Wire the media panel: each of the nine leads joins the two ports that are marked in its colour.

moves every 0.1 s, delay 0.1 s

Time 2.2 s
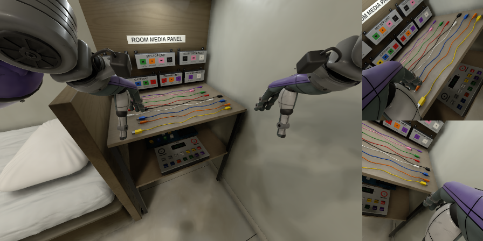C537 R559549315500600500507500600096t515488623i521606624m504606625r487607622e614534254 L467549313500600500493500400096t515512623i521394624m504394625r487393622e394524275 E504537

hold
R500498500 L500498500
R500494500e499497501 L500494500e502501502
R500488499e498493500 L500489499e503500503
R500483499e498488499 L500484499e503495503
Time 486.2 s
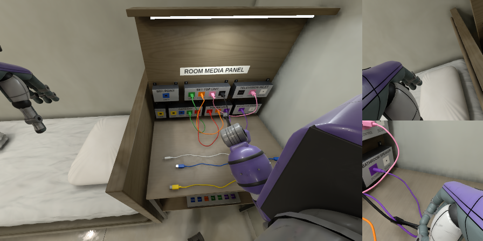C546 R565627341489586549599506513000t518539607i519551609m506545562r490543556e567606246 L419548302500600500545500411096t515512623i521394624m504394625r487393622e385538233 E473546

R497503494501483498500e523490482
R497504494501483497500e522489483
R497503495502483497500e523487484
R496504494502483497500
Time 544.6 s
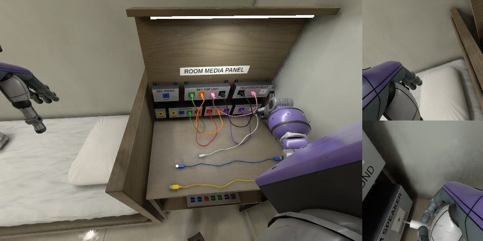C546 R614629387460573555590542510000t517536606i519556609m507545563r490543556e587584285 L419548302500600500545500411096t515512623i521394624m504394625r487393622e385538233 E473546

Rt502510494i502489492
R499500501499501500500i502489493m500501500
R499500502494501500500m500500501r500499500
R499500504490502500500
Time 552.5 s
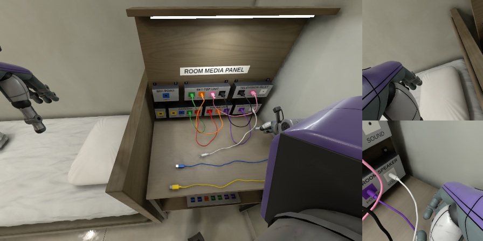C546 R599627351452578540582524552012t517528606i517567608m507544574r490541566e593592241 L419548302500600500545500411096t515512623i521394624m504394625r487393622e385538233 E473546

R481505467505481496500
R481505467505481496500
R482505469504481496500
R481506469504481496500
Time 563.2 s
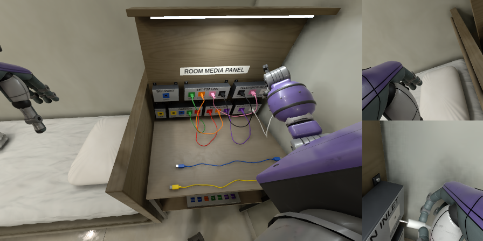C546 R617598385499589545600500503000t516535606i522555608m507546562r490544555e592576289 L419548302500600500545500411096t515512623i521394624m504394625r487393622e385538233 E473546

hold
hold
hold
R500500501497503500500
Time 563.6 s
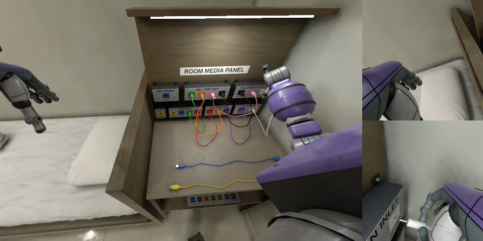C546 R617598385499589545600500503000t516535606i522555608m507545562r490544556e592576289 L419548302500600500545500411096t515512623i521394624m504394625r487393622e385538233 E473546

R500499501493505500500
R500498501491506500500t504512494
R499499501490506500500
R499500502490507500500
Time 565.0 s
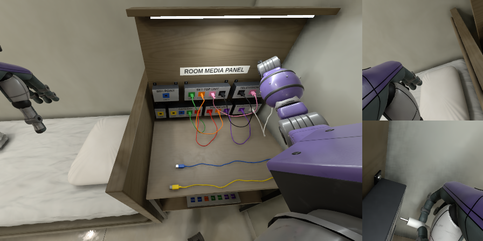C546 R617598386504596526599499489000t518535606i522555608m507545562r490544556e585568302 L419548302500600500545500411096t515512623i521394624m504394625r487393622e385538233 E473546

hold
hold
R500500500i502491495
hold
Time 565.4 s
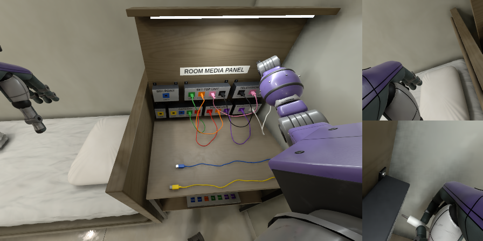C546 R617598386504598521600498494000t520535606i519555609m507545562r490544556e585567303 L419548302500600500545500411096t515512623i521394624m504394625r487393622e385538233 E473546

hold
hold
hold
hold
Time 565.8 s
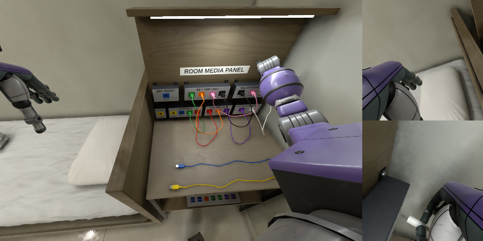C546 R617598386504598521600497494000t520535606i519555609m507545562r490544556e585567303 L419548302500600500545500411096t515512623i521394624m504394625r487393622e385538233 E473546

Rt500511494i501490494
hold
hold
hold
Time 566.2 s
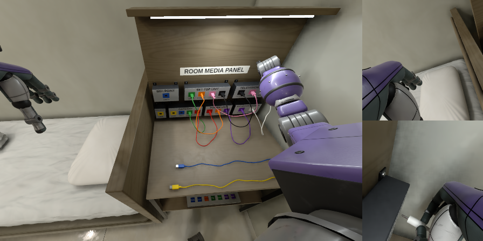C546 R617598386504598521600498494000t520535606i518555609m507545562r490544556e585567303 L419548302500600500545500411096t515512623i521394624m504394625r487393622e385538233 E473546

hold
hold
hold
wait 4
R499498499497495501500
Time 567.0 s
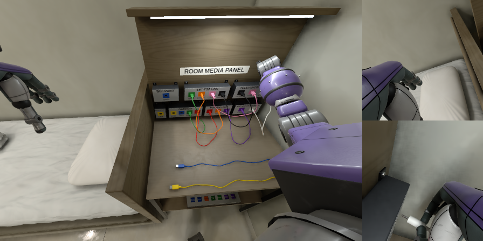C546 R617598386504598521600498494000t520535606i519555609m507545562r490544556e585567303 L419548302500600500545500411096t515512623i521394624m504394625r487393622e385538233 E473546

R499497498494491502500
R500497498493491502500
R500497500495493501500
R499498501497496501500
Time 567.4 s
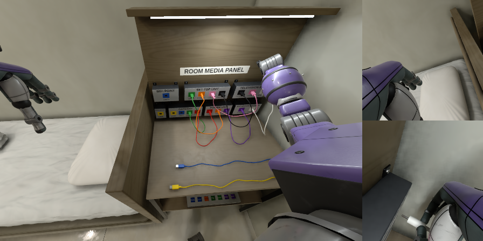C546 R617597385500599514600500504000t520535606i519555609m507545562r490544556e586565303 L419548302500600500545500411096t515512623i521394624m504394625r487393622e385538233 E473546

R499499502
hold
hold
hold
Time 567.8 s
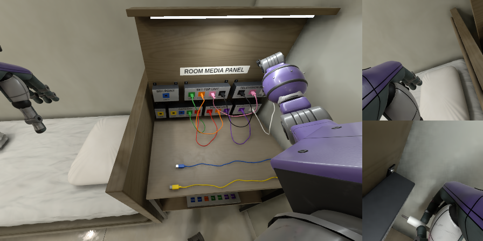C546 R617597386499599512600500507000t520535606i519555609m507545562r490544556e586564304 L419548302500600500545500411096t515512623i521394624m504394625r487393622e385538233 E473546

hold
hold
Rt499511494i502489493
hold
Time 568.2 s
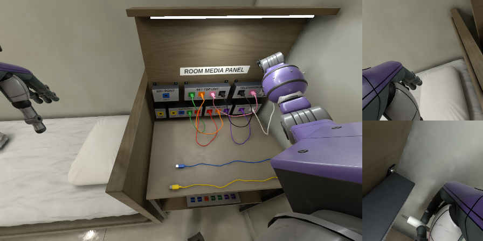C546 R617597386499599512600500507000t520535606i519555609m507545562r490544556e586564304 L419548302500600500545500411096t515512623i521394624m504394625r487393622e385538233 E473546

hold
hold
hold
Rt504512493
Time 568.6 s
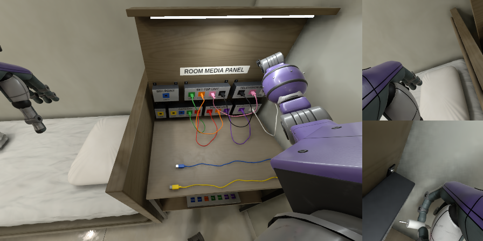C546 R617597386499599512600500507000t516535606i524554608m507545562r490544556e586564304 L419548302500600500545500411096t515512623i521394624m504394625r487393622e385538233 E473546

hold
hold
hold
hold
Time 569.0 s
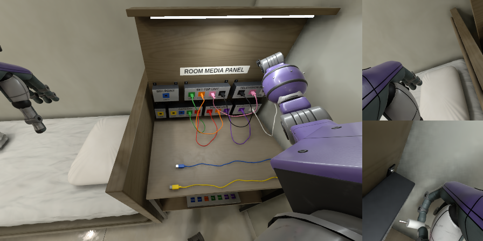C546 R617597386499599512600500507000t517535606i524554608m507545562r490544556e586564304 L419548302500600500545500411096t515512623i521394624m504394625r487393622e385538233 E473546

hold
hold
hold
Rt505512493
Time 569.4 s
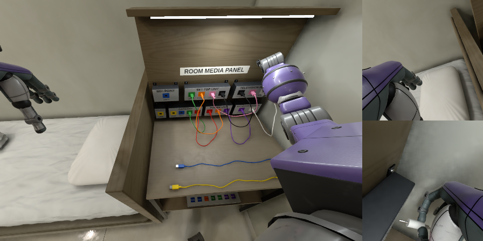C546 R617597386499599512600500507000t517535606i524554608m507545562r490544556e586564304 L419548302500600500545500411096t515512623i521394624m504394625r487393622e385538233 E473546

hold
hold
hold
R502502500503505499500
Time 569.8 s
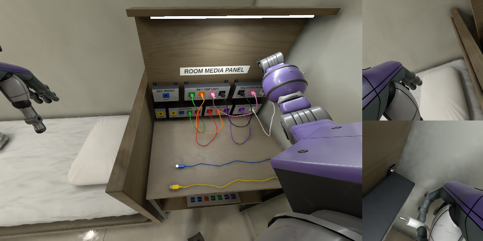C546 R617597386499599512600500507000t519534607i524554608m507545562r490544556e586564304 L419548302500600500545500411096t515512623i521394624m504394625r487393622e385538233 E473546

R503505501505510499500
R503506501506512499500i497489493
R503505501506511499500
R502503502504507499500
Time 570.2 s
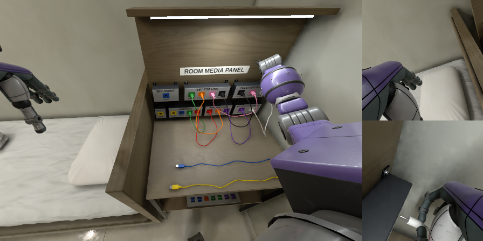C546 R618598386502598519600499494000t520535606i520555608m507545562r490544556e584566304 L419548302500600500545500411096t515512623i521394624m504394625r487393622e385538233 E473546

R501501504i502492495
R500500505
R499500504
R499499503500500500500
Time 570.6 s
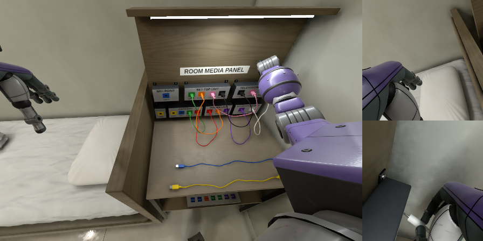C546 R618599388504598521599499489000t521535606i519556609m507545562r490544556e582565306 L419548302500600500545500411096t515512623i521394624m504394625r487393622e385538233 E473546

Rt501514492i502487493
R500500502t501516491i503485491
Rt501518489i503483489
Rt501520487i504482488
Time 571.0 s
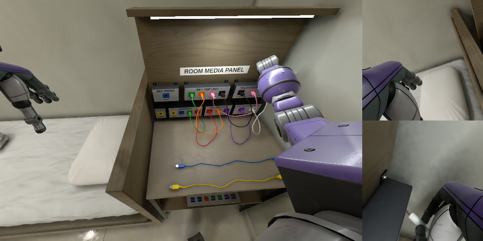C546 R618599388504598521599499489000t522535606i518555609m507545562r490544556e582565306 L419548302500600500545500411096t515512623i521394624m504394625r487393622e385538233 E473546

Rt501522485i505480486
Rt501523484i505479485
hold
Rt500522484
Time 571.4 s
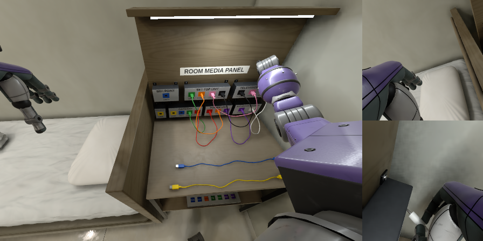C546 R618599388504598521599499489000t522536606i519555608m507545562r490544556e582564306 L419548302500600500545500411096t515512623i521394624m504394625r487393622e385538233 E473546

hold
hold
R500500498
R500500496
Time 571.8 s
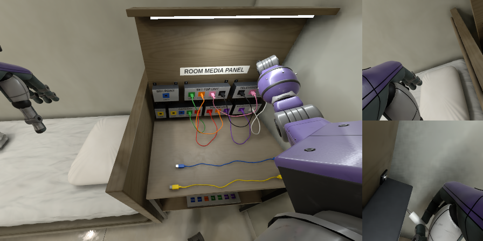C546 R618599388504598521599499489000t522536606i519555609m507545562r490544556e582564306 L419548302500600500545500411096t515512623i521394624m504394625r487393622e385538233 E473546

R500500495
R501500495t499518487i504482488m500501500
Rt499514490i503486491m500501499r500500499
Rt498510493i502490494
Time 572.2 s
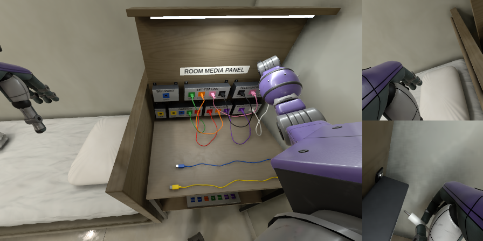C546 R619599386504598521599499489000t520536606i519555608m507545562r490544556e584566304 L419548302500600500545500411096t515512623i521394624m504394625r487393622e385538233 E473546

hold
hold
hold
hold
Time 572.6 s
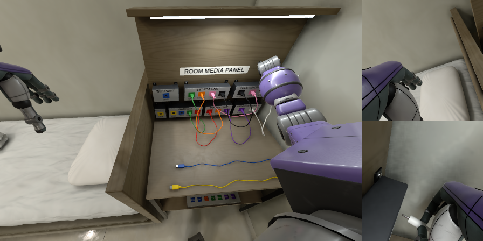C546 R619599386504598521599499489000t519535606i519555608m507546562r490544555e584566304 L419548302500600500545500411096t515512623i521394624m504394625r487393622e385538233 E473546

hold
hold
hold
hold
R499499499500496499500
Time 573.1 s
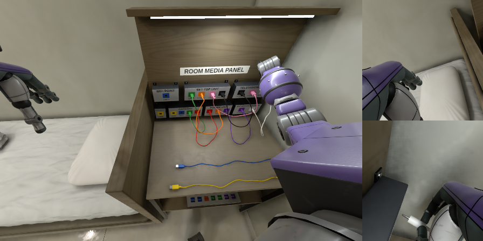C546 R618599386504598521599499489000t519535606i519555608m507546562r490544555e584566304 L419548302500600500545500411096t515512623i521394624m504394625r487393622e385538233 E473546

R498498499499491499500
R498497499499488499500
R498496499499488499500
R498497500499488499500
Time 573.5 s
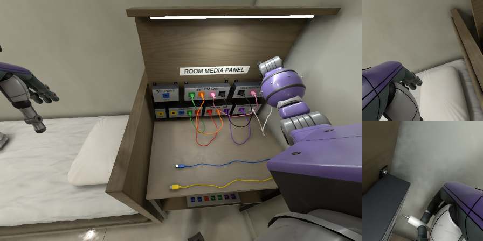C546 R618598386502598520600497502000t519535606i519555608m507546562r490544555e586567302 L419548302500600500545500411096t515512623i521394624m504394625r487393622e385538233 E473546

R498497501499489499500
R499498501500493500500
R500499502
hold
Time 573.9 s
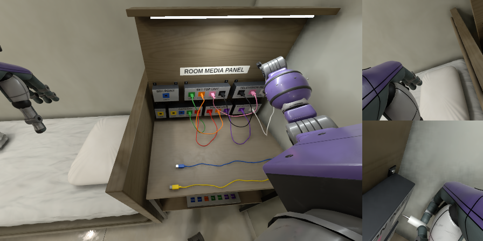C546 R617597386501598520599496514000t519535606i519555608m507546562r490544555e589568299 L419548302500600500545500411096t515512623i521394624m504394625r487393622e385538233 E473546

hold
hold
R500500500500500502500
R499500502500501503500
R500500503
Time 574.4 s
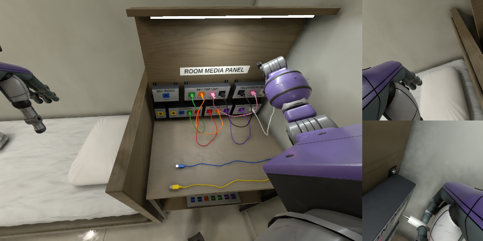C546 R617597386500598520599497514000t519535606i519555608m507546562r490544555e589568299 L419548302500600500545500411096t515512623i521394624m504394625r487393622e385538233 E473546

R500500504
R500500504
R499499504500500501500
R499500503
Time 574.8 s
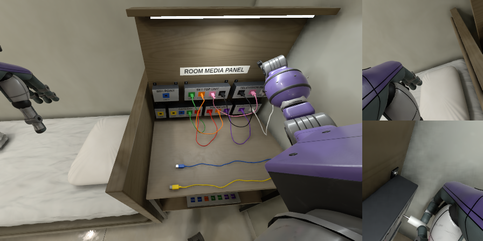C546 R617597388498598520599499513000t519535606i519555608m507546562r490544555e588567301 L419548302500600500545500411096t515512623i521394624m504394625r487393622e385538233 E473546

Rt500512493i502488493m500499501r500500501
Rt501514492i503486492
Rt501516490i503484489
Rt501518489i502482487
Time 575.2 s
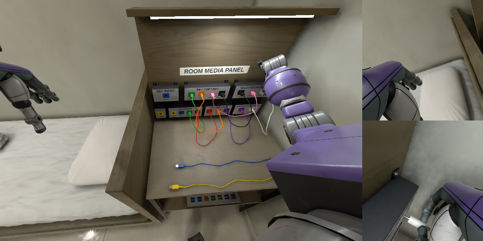C546 R617597388497598520599500513000t518535606i520555609m507545562r490544556e587566301 L419548302500600500545500411096t515512623i521394624m504394625r487393622e385538233 E473546

R499500501t502520487i504480486
Rt503522485i505479484
hold
hold
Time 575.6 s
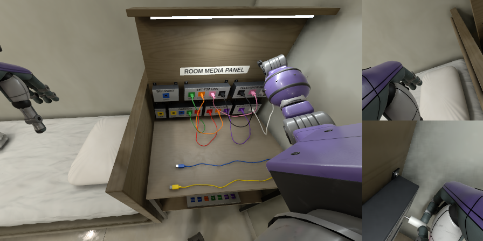C546 R617597388497598520599500513000t518535606i519555609m507545562r490544556e587566301 L419548302500600500545500411096t515512623i521394624m504394625r487393622e385538233 E473546

R499500502
R498500503
R498500505
R498500506
R497500507
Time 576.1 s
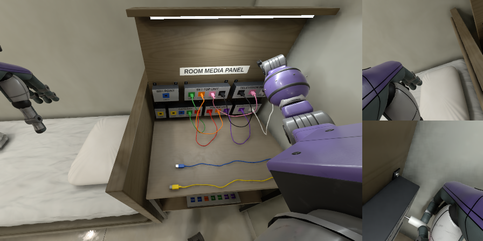C546 R617597389497598520599500513000t517536606i519555608m507545562r490544556e587566303 L419548302500600500545500411096t515512623i521394624m504394625r487393622e385538233 E473546

R497500507
R497500506
R497500507
hold
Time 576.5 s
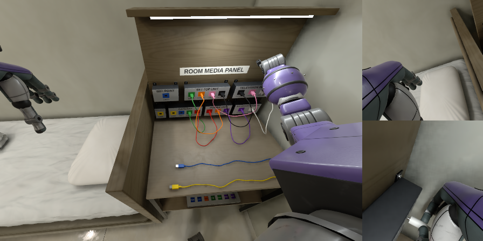C546 R617597390497598520599500513000t517536606i519555609m507545562r490544556e586565304 L419548302500600500545500411096t515512623i521394624m504394625r487393622e385538233 E473546

hold
hold
hold
hold
R496501505
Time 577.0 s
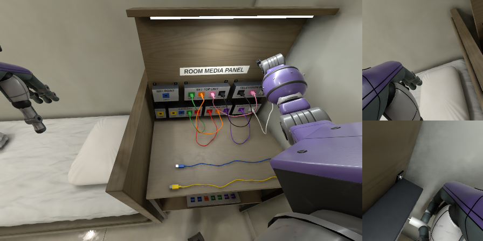C546 R617597391498598520599500512000t516536606i519556609m507545562r490544556e585565304 L419548302500600500545500411096t515512623i521394624m504394625r487393622e385538233 E473546

R496502506
hold
R496501507
hold
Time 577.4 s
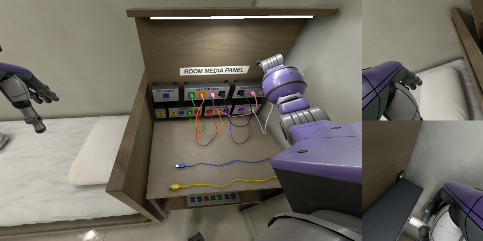C546 R616597391498598520599500512000t516536606i519556609m507545562r490544556e585565305 L419548302500600500545500411096t515512623i521394624m504394625r487393622e385538233 E473546

hold
hold
R495502507
R495502508
hold
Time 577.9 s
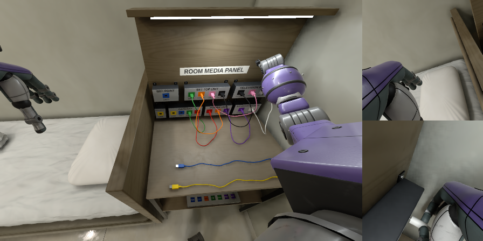C546 R616597391498598520599500512000t516536606i519556609m507545562r490544556e585565305 L419548302500600500545500411096t515512623i521394624m504394625r487393622e385538233 E473546

R496501506
hold
hold
hold
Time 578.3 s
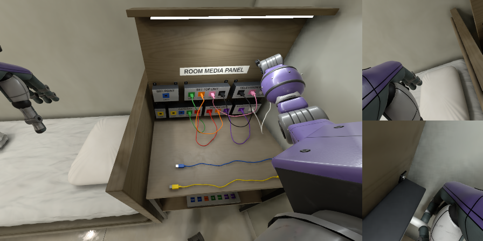C546 R616597392498598520599500512000t516536606i519556608m507545562r490544556e584565305 L419548302500600500545500411096t515512623i521394624m504394625r487393622e385538233 E473546

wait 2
R496501506
R496501507
hold
R495502508
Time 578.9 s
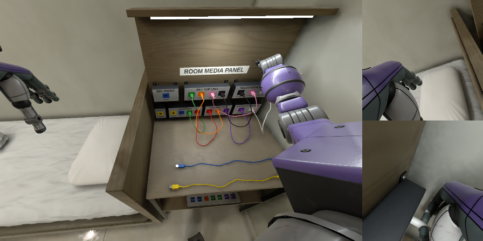C546 R616597392498598520599500512000t516536606i519556609m507545562r490544556e584564306 L419548302500600500545500411096t515512623i521394624m504394625r487393622e385538233 E473546

hold
hold
R496502507
hold
hold
R496503508
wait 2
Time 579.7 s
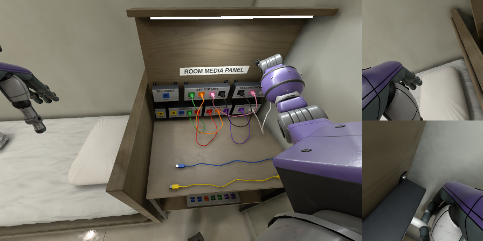C546 R616597392498598520599500512000t515536605i519556608m507545562r490544556e584564306 L419548302500600501545500411096t515512623i521394624m504394625r487393622e385538233 E473546

hold
R497502504
R498501502
R499500500
R499500498
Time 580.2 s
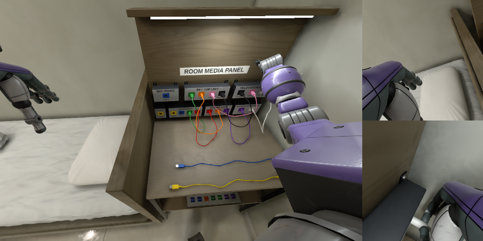C546 R616597392498598520599500512000t516536605i519556608m507545562r490544556e584565305 L419548302500600500545500411096t515512623i521394624m504394625r487393622e385538233 E473546

Re505499497
R499500499
hold
hold
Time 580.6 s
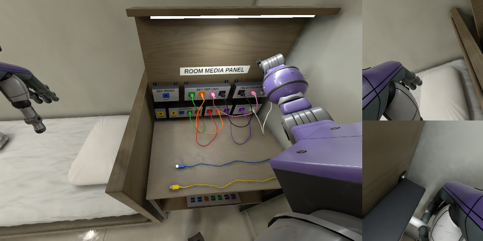C546 R616597391497598520599500513000t517536606i519555608m507545562r490544556e586564303 L419548302500600500545500411096t515512623i521394624m504394625r487393622e385538233 E473546

Rt501512494i502488493
R499500500t499500500i500499500
Rt500499500i500501500
Rt500498500i498501499
Rt500498499i499501499
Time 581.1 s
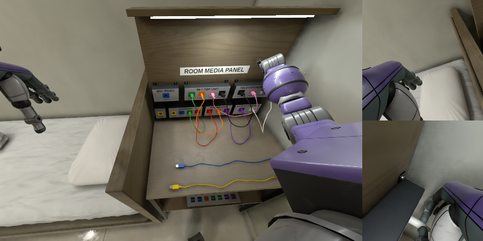C546 R616597391497598520599500513001t517535606i519557609m507545562r490544556e586564304 L419548302500600500545500411096t515512623i521394624m504394625r487393622e385538233 E473546

Rt500497500i499502500
Rt500492501i499509499m500499504r500498504
Rt500495501i499509499m500499506r500497506
Rt500498500i499506499m499501507r500497507
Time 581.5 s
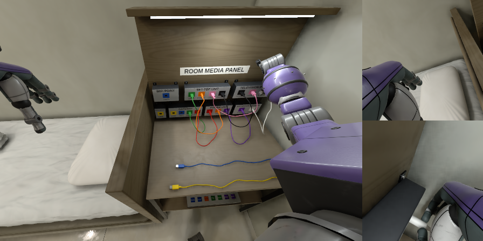C546 R616597391497598520599500513007t517531606i518561609m507544563r490543556e586564303 L419548302500600500545500411096t515512623i521394624m504394625r487393622e385538233 E473546

Ri500501500m499500506r500499505
Ri500499500m500500506r500500504
Rm500499504r500500503
Ri500499500
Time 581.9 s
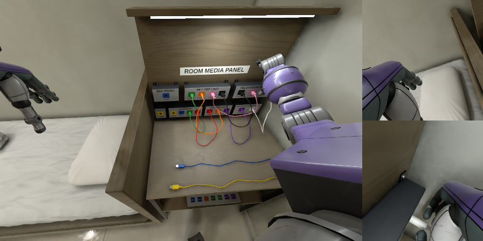C546 R616597391497598520599500513011t517529606i517566608m506544573r490541564e586564303 L419548302500600500545500411096t515512623i521394624m504394625r487393622e385538233 E473546

Rm500500501
R500499500501500500500
R500497499503500500500
R501495498507500500500
R501493497511500501500
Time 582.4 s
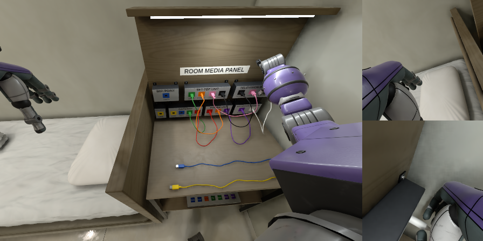C546 R616597391497598521599500513011t517529606i517566608m506543574r490540566e587565303 L419548302500600500545500411096t515512623i521394624m504394625r487393622e385538233 E473546

R500494496513500501500
R500494496515500501500
R500496497515500501500
R500496497514500501500
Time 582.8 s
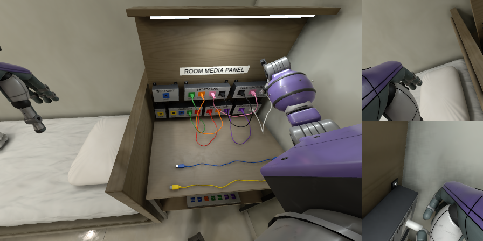C546 R616594390496592538599498513011t517529606i517565608m506544574r490540566e592570295 L419548302500600500545500411096t515512623i521394624m504394625r487393622e385538233 E473546

R500497497511500501500
R500498498508500501500
R500498499506500501500
hold
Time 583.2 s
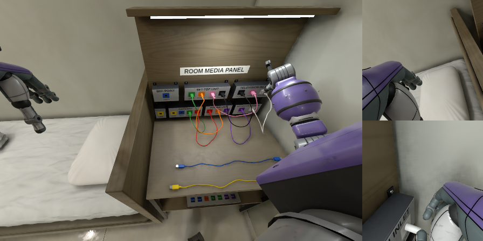C546 R617592390495585553599498513011t517529606i517565608m506544574r490540566e594575288 L419548302500600500545500411096t515512623i521394624m504394625r487393622e385538233 E473546

hold
hold
R500492494t500497501i500503500
R498485486500499500500
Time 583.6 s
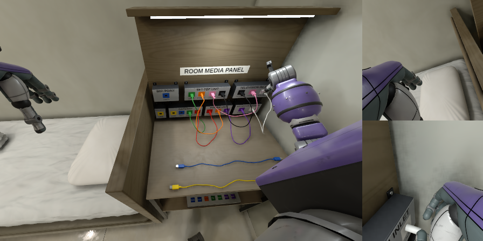C546 R616591389495583555599498513011t517528606i517566608m506544574r490540566e594576287 L419548302500600500545500411096t515512623i521394624m504394625r487393622e385538233 E473546

R489488474501496499500t500497500
R479499465502493499500
R470510462502490499500e503524458
R464517463503488499500e499524455
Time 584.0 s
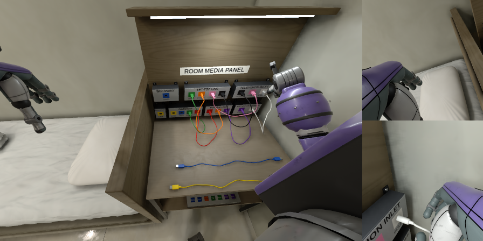C546 R611588378492582556598496519015t517526606i517568608m506544574r490540566e596580279 L419548302500600500545500411096t515512623i521394624m504394625r487393622e385538233 E473546

R460523465503487499500e495523455
R458526467503486499500e492522454
R457527469503485498500e492518454
R458527470503484498500e493512455
